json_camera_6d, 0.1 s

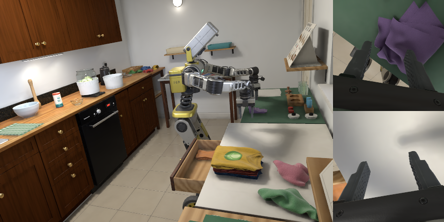R 517 32 1623, 15 94 31, 93 -2 -38, 60. L 689 -105 1963, 14 94 30, 14 28 -95, 50. Base. Camera 1501, -14 -94 -31
{"right": {"position": [0.517, 0.032, 1.623], "rotation": [0.347, -0.340, 0.874, 0.927, -0.020, -0.375], "gripper": 0.060}, "left": {"position": [0.689, -0.105, 1.963], "rotation": [0.980, -0.175, 0.096, 0.143, 0.281, -0.949], "gripper": 0.050}, "base": [0.000, 0.000, 0.000]}

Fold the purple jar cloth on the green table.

{"right": {"position": [0.517, 0.032, 1.623], "rotation": [0.347, -0.340, 0.874, 0.927, -0.020, -0.375], "gripper": 0.060}, "left": {"position": [0.699, -0.106, 1.961], "rotation": [0.987, -0.159, 0.032, 0.079, 0.299, -0.951], "gripper": 0.050}, "base": [0.000, 0.000, 0.000]}
